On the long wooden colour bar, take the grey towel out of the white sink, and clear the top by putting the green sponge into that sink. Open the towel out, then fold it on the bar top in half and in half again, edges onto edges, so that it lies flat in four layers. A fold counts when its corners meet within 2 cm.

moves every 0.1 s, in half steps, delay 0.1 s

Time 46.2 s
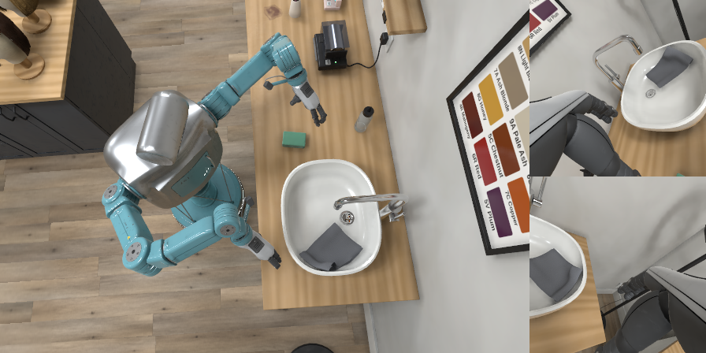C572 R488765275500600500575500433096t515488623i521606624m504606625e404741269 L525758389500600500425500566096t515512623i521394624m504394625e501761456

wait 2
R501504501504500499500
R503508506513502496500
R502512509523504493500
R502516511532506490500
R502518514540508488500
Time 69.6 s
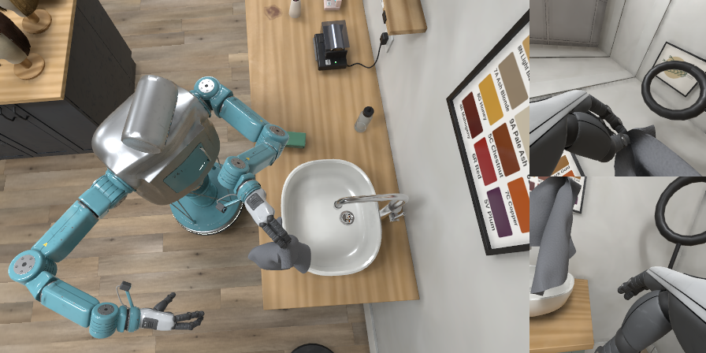C572 R430765235549581533583469453096t515488623i521606624m504606625e322745261 L502706274559544433478590539000t519452621i521439623m504455625e496758363

hold
hold
hold
hold
hold
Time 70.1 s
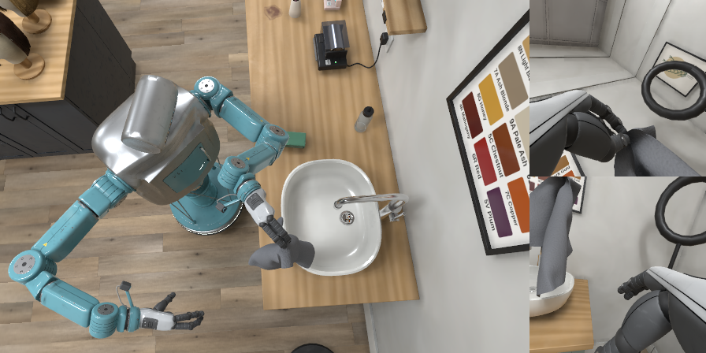C572 R430765235549581533583469453096t515488623i521606624m504606625e322745261 L502706274559544433478590539000t519452621i521439623m504455625e496758363

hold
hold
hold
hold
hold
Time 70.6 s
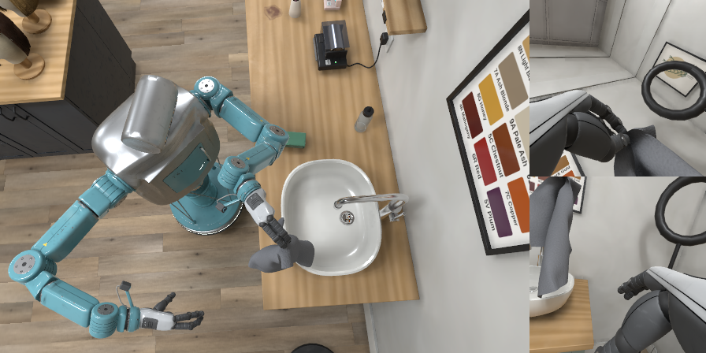C572 R429765235549581533583469453096t515488623i521606624m504606625e322745261 L502706274559544433478590539000t519452621i521439623m504455625e496758363

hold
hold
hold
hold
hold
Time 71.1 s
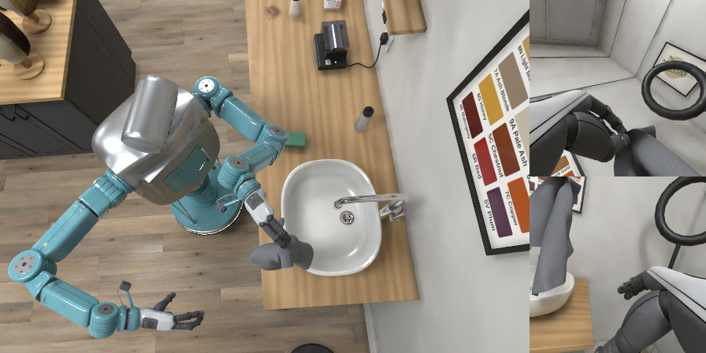C572 R429765235549581533583469453096t515488623i521606624m504606625e322745261 L502706274559544433478590539000t519452621i521439623m504455625e496758363

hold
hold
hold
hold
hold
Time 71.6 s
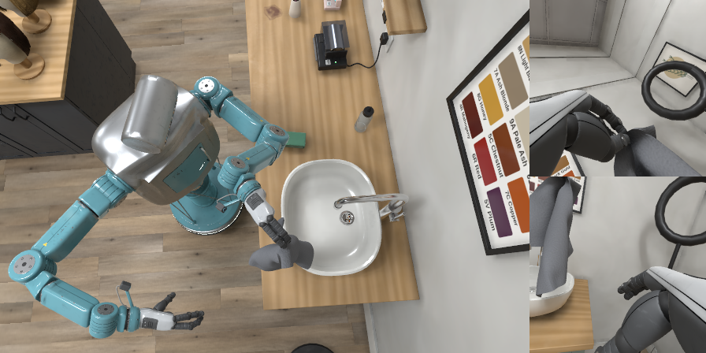C572 R429765235549581533583469453096t515488623i521606624m504606625e322745261 L502706274559544433478590539000t519452621i521439623m504455625e496757363

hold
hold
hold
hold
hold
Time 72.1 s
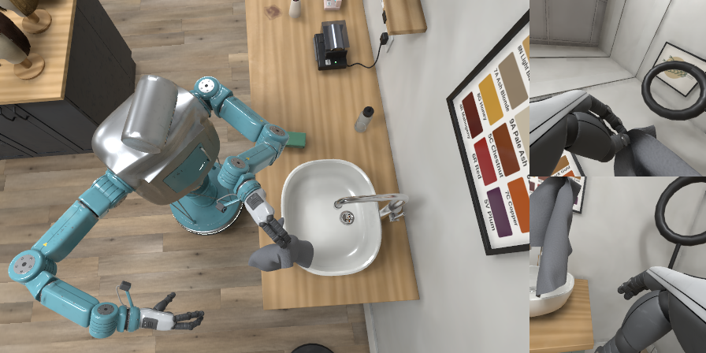C572 R429765235549581533583469453096t515488623i521606624m504606625e322745261 L502706274559544433478590539000t519452621i521439623m504455625e496757363

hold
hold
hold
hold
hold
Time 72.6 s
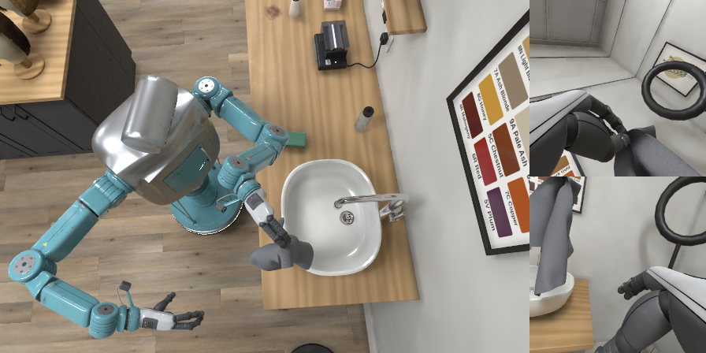C572 R429765235549581533583469453096t515488623i521606624m504606625e322745261 L502706274559544433478590539000t519452621i521439623m504455625e496757363

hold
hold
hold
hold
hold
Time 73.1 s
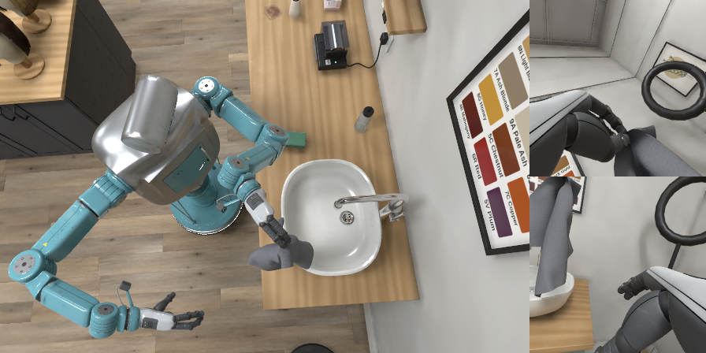C572 R429765235549581533583469453096t515488623i521606624m504606625e322745261 L502706274559544433478590539000t519452621i521439623m504455625e496757363

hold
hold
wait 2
R498514513504500499500t500502501i500498501m500497500 L497498503500504500500
R497528527509500495500t500508501i500492501m500492500 L491496505500512500500
R498546542515500492500t500511501i500489501m500488500 L484494509500520500500e518498524
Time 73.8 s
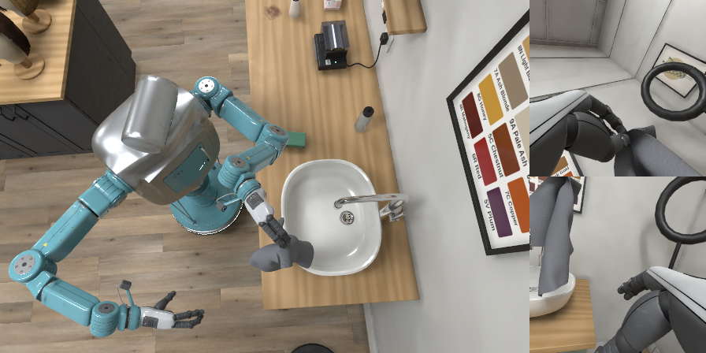C572 R429767237549580535583470452096t515489623i521604625m504605625e321746261 L501706275558544431479590539000t519452621i521439623m504455625e496758363

R497560554519500491500t500512500i500487500m500488500 L478492512500524500500e524490530
R493570565522498488500t500512500i500489500m500488500 L478490514500530500500e526494535
R493578570525498486500t500511500i500490500m500488500 L475492514500534500500e525496534
R496578573525498486500t500511500m500496500 L472490514500536500500e523494535
R499576574526498487500t500502500i500499500m500499500 L472490514500536500500e518502527
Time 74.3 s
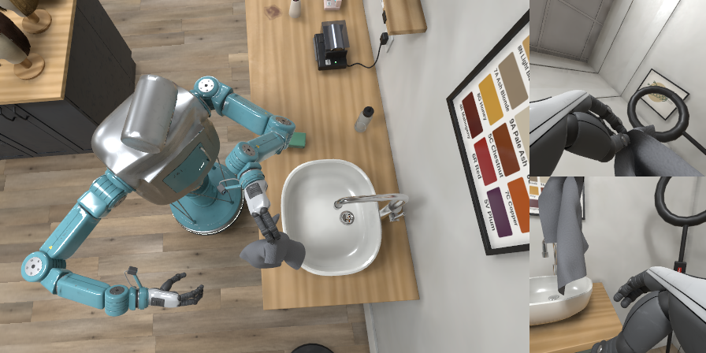C572 R428784253557566549580471447062t515508624i521585626m504585625e314767263 L495704277538544419490589544000t519452621i521439623m504455625e502756370

R512560562530494489500t500504500i500498500m500498500 L474488515500536500500e514504522
R523544547532490490500t501516498i500489499m500492499 L474492513500536500500e513504521
R528526529530486495500t499500500i500499500m500498500 L475490511499534501500
R526514517530482495500t500496500i500502500 L474490513499534501500
R528508513529478496500 L474490513500536500500
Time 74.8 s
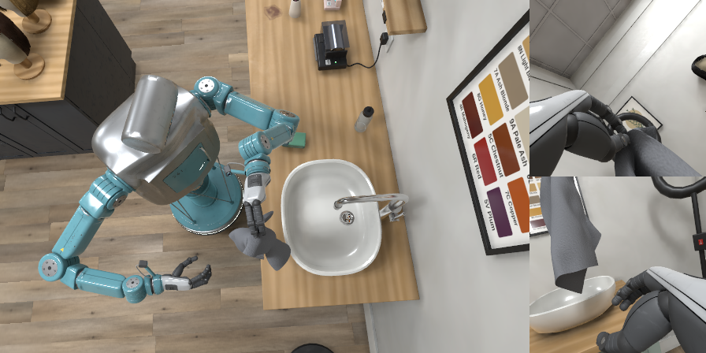C572 R433796267557545569582479447049t515517624i521580625m504581625e315784266 L486701281510544411504590544000t519451621i521439623m504455625e506757376

R529508512530478497500t500496500 L472492511500536500500
R533504510530480497500 L472490511500536500500t501474484
R535502509530480497500 L472490511500536500500
R536500511529480496500 L474490513500536500500
R538500509529480496500 L474492510501536501500
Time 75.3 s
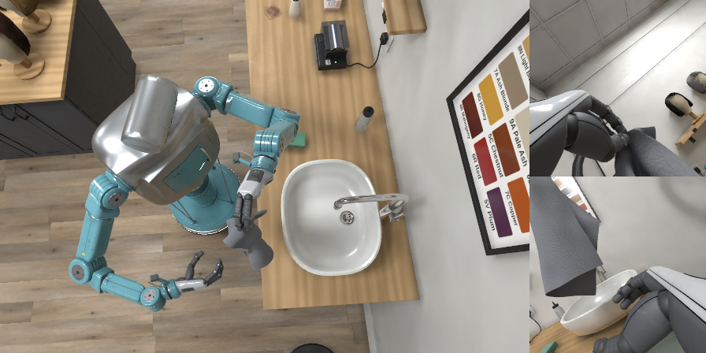C572 R441796271542521588591489459057t515511624i521583625m504583625e331801264 L478699284481544412518590541000t519451621i521439623m504455625e507756378

R539502511530480497500 L473492508501536501500
R538502512530480497500 L471490510500536500500e486496478
R536500511530480497500 L471490510499536501500e484494476
R538500512529480496500 L472490511499536501500
R539502511529480496500 L473492508500536500500
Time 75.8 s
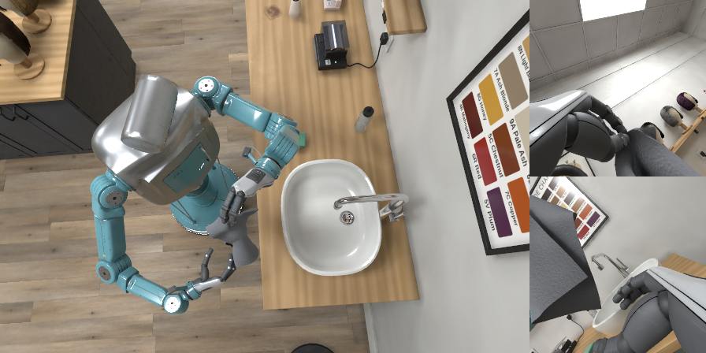C572 R449795274526497596596495474057t515511624i521583625m504583625e350810265 L470696287456544422528590534000t519451621i522439623m504455625e503755373

R539500511530480497500 L471490507500536500500
R538498512530480497500 L470490508500534500500
R537500515529480496500e574518525 L471490510500534500500
R535500515527482497500e568516528 L474492510500532500500
R532500512524484497500e559510527 L477494507500528500500
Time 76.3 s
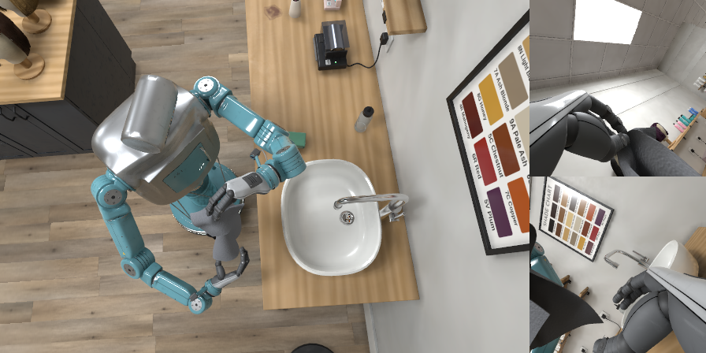C572 R460794277505467594600496493057t515511624i521583625m504583625e369815269 L461694290431543442538590522000t519451621i522439623m504455625e496752364

R524500508519488497500e550506523 L480494505500522500500
R517500507513492499500e536506519 L486496502500516500500
R508500503507496499500
L499498501500502500500
R500500500500500500500 L500500500
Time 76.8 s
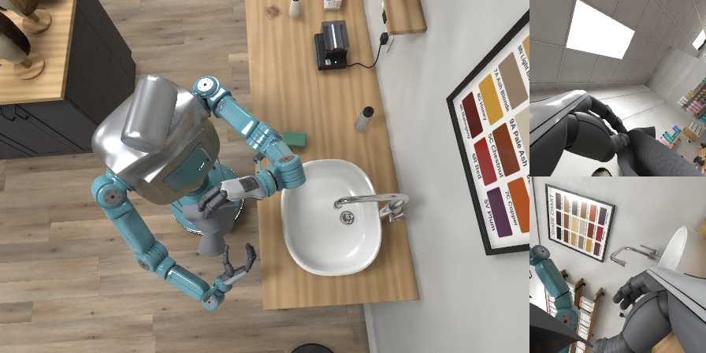C572 R464794279497455589600494501057t515511624i521583625m504583625e381817275 L457693292423543453541590515000t519451621i522439623m504455625e490747360

hold
hold
hold
hold
hold
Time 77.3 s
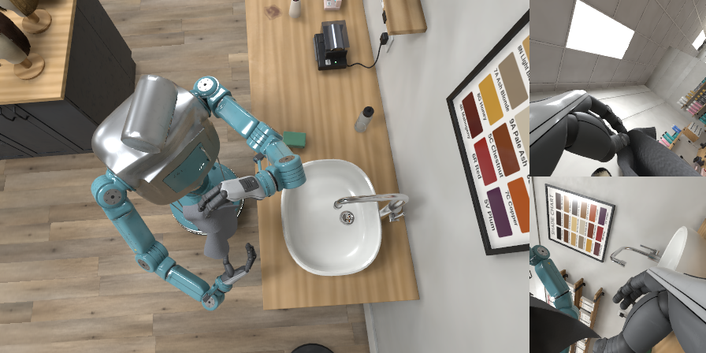C572 R464794279497455589600495501057t515511624i521583625m504583625e381817275 L457693292423543453541590515000t519451621i522439623m504455625e490747360

hold
hold
hold
hold
hold
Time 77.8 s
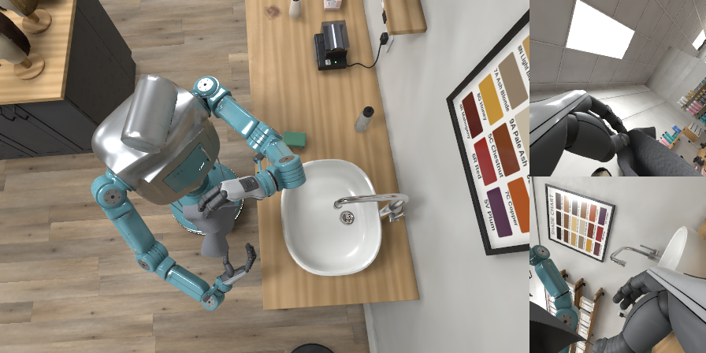C572 R464794279497455589600495501057t515511624i521583625m504583625e381817275 L457693292423543453541590516000t519451621i522439623m504455625e490747360

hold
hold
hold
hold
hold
